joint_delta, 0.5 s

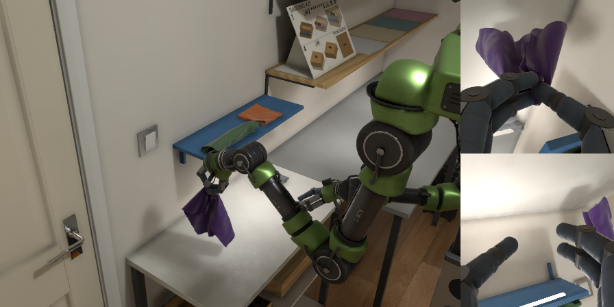R joints -36 -27 120 -56 -63 -37, 448 -81 161, 77 37 -53, -37 92 11, 40, tips 0 -29 146, 12 28 146, -12 28 146. L joints 1 6 123 -3 -65 -162, 607 213 303, 44 -14 -89, 88 26 39, 0, tips 0 6 143, 12 -8 145, -12 -8 145. Torso joints 715. Camera -189 1071 1093, 55 -67 -50, -76 -64 1

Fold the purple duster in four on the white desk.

R500500500500500500501t500500500i500499500m500500500 L385479621456492452501t500495498i500504498m500505498
